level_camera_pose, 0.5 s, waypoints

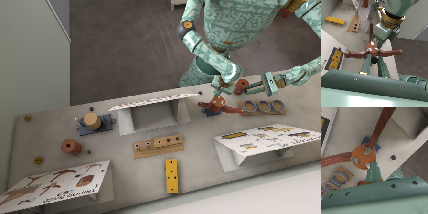R 347 834 471, 0 100 0, -88 0 48, 0. L 477 749 451, -82 57 -4, -5 0 100, 19. Base. Camera 966, 4 91 42, 100 -4 0
R587709368500600500412500548000 L619687363418557496495500600019 B500500500

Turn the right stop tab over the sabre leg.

R588706365501600500416500555000 L619687363418557496495500600000
